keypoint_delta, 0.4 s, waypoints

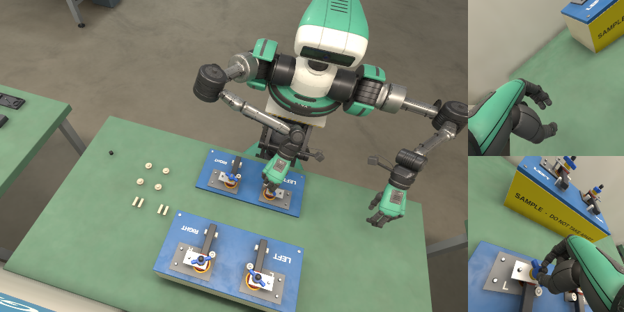R 220 897 429, -2 100 -2, -51 -2 -86, 3, tips 16 34 124, 16 60 125, 7 45 65, -10 42 59, -22 41 53. L 535 838 311, -1 100 -1, 27 1 96, 32, tips 15 -23 124, 24 -70 126, 6 -70 126, -10 -40 66, -21 -39 60. Base. Camera 990, 7 85 52, 100 -8 0

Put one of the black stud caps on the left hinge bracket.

R500492500503500504497500496t499497500i499504500m500500501r500499501l500500501 L499500500499499496501499504t500501500i500501500m500501500r500500500l500500500 B500500500
